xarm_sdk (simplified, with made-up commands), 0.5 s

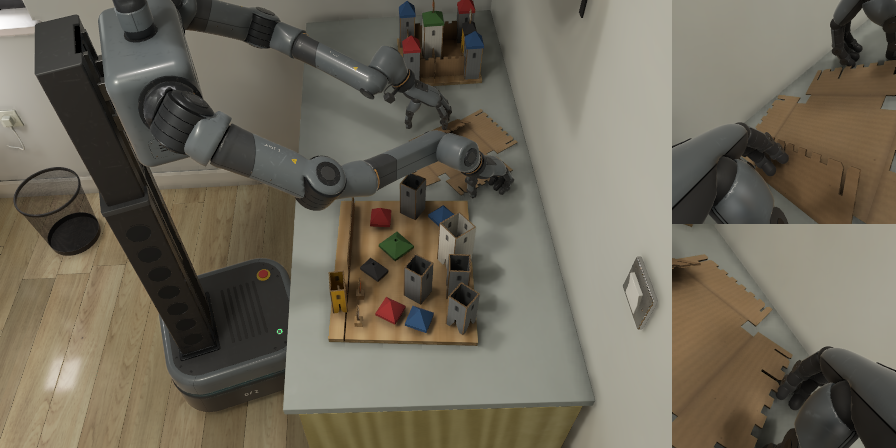R 744 -236 16, 0 0 -100, 98 19 0, 46, tips 17 15 124, 26 78 125, 6 78 124, -15 79 121. L 690 18 42, 0 -1 -100, -95 33 0, 78, tips 17 -1 123, 28 -96 124, 6 -93 125, -17 -94 121. Base. Camera 156 -1202 1232, 13 63 -77, 95 -29 -8
right.set_servo_cartesian([744.4, -235.9, 16.0, -179.9, 0.0, 100.7])
right.set_gripper_position(411)
right.move_thumb(16.8, 15.2, 123.5)
right.move_index(26.4, 78.3, 124.6)
right.move_middle(5.6, 78.0, 124.2)
right.move_ring(-15.4, 78.7, 121.2)
left.set_servo_cartesian([690.4, 18.2, 42.0, -180.0, -0.3, -109.0])
left.set_gripper_position(687)
left.move_thumb(17.1, -0.5, 123.4)
left.move_index(28.1, -96.1, 124.5)
left.move_middle(5.6, -93.1, 124.6)
left.move_ring(-16.8, -93.6, 121.0)
base.move(0.0, 0.0, 0.0)

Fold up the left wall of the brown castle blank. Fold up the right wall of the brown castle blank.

right.set_servo_cartesian([744.5, -234.3, 14.8, -179.8, -0.1, 100.8])
right.set_gripper_position(407)
right.move_thumb(16.8, 16.2, 123.5)
right.move_index(26.3, 78.6, 124.8)
right.move_middle(5.6, 77.8, 124.4)
right.move_ring(-15.8, 78.5, 121.2)
left.set_servo_cartesian([693.5, 5.4, 20.4, -179.9, -0.4, -109.0])
left.set_gripper_position(678)
left.move_thumb(17.2, -0.4, 123.4)
left.move_index(27.9, -92.8, 124.6)
left.move_middle(5.6, -92.4, 124.6)
left.move_ring(-17.1, -93.5, 121.1)
